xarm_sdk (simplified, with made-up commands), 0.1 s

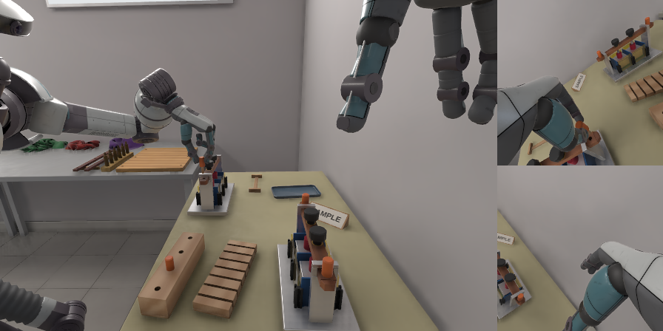R 679 -611 431, 0 0 -100, 100 0 0, 119, tips 21 -14 152, 30 130 154, 6 130 155. L 600 18 215, 2 -2 -100, -90 43 -3, 3, tips 22 -43 153, 24 -75 154, 9 -56 78. Base. Camera 446 -784 461, 35 88 -32, 93 -37 -2
right.set_servo_cartesian([679.4, -610.9, 430.8, 180.0, 0.0, 90.0])
right.set_gripper_position(850)
right.move_thumb(21.3, -13.6, 151.9)
right.move_index(29.9, 129.6, 153.6)
right.move_middle(5.7, 130.3, 154.5)
left.set_servo_cartesian([599.9, 17.7, 215.1, -178.4, -0.4, -115.7])
left.set_gripper_position(18)
left.move_thumb(21.8, -43.0, 152.7)
left.move_index(23.9, -75.4, 154.2)
left.move_middle(8.7, -56.3, 78.2)
base.move(0.0, 0.0, 0.0)

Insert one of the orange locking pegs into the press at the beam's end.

right.set_servo_cartesian([679.5, -611.5, 430.1, 180.1, 0.0, 90.0])
right.move_thumb(21.2, -13.5, 151.9)
right.move_index(30.0, 129.5, 153.6)
right.move_middle(5.7, 130.2, 154.5)
left.set_servo_cartesian([604.5, 27.3, 204.4, -178.3, 0.3, -114.7])
left.set_gripper_position(1)
left.move_thumb(23.9, -57.0, 148.6)
left.move_index(26.0, -61.4, 149.6)
left.move_middle(8.7, -55.7, 78.8)
base.move(-0.1, 0.1, 0.0)
